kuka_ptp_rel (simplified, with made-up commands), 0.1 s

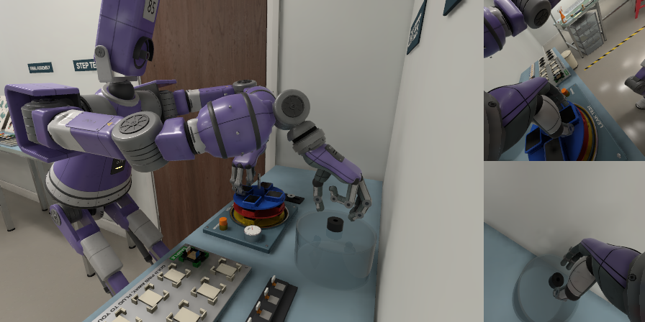R joints 117 2 -62 43 44 -73 36, 744 -18 932, 0 0 -100, 100 0 0, 47, tips 15 15 124, 24 78 125, 6 78 125, -10 40 66. L joints 134 47 -106 106 120 -51 -44, 478 77 887, 1 0 -100, 1 100 0, 33, tips 14 -21 124, 24 -69 125, 6 -70 125, -10 -43 56. Torso joints 328. Base. Camera 803 -518 1193, -46 83 -31, 88 48 -2

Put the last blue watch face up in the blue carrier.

L: GRIP(18.3)
